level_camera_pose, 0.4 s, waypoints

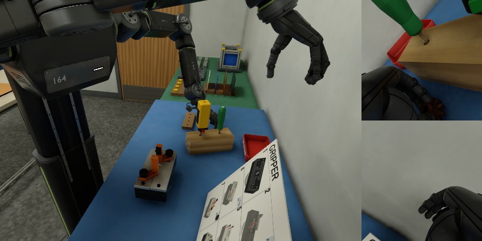R 221 130 404, 1 100 -2, 96 -1 -29, 58, tips 12 4 105, 18 74 106, 3 75 106, -11 75 102, -23 77 91. L 153 544 815, 0 100 0, -93 0 38, 11, tips 13 -27 104, 20 -51 105, 6 -51 104, -8 -34 51, -17 -33 46. Base. Camera 570, 1 51 86, 100 -3 0
R555533351501600498596499471058t500500500i500500500m500500500r500500500l500500500 L538636454500600500407500538011t500500500i500500500m500500500r500500500l500500500 B500500500

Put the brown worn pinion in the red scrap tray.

R555532351500600498596499471059l500499500 L547622454500600500409500541000t502484494i498509497m500506498r500500498l500500498
